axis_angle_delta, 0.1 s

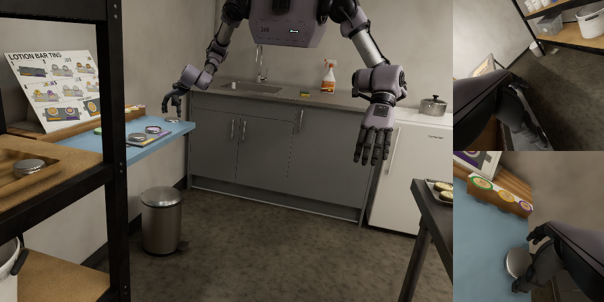R 137 -482 41, -1 0 -100, -21 -98 0, 87, tips 15 -4 124, 25 98 125, 5 100 125, -11 40 66, -27 38 59. L 473 425 138, 0 0 -100, -100 0 0, 96, tips 15 12 123, 26 -105 124, 5 -106 125, -16 -106 122, -40 -102 103. Base. Camera 1428 492 424, -84 -43 -33, -48 88 7

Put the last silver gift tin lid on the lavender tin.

right position: 0.0 0.0 -2.1; rotation: 0.29 -0.95 -0.09 0.4; gripper: 8.5; thumb: 0.0 0.4 0.0; index: 0.0 -0.2 0.0; middle: 0.0 -0.2 0.0; ring: 0.0 0.0 0.0; little: 0.0 0.0 0.0
left position: 0.0 0.0 0.0; rotation: -0.98 0.18 -0.06 0.1
base: 0.0 0.0 0.0
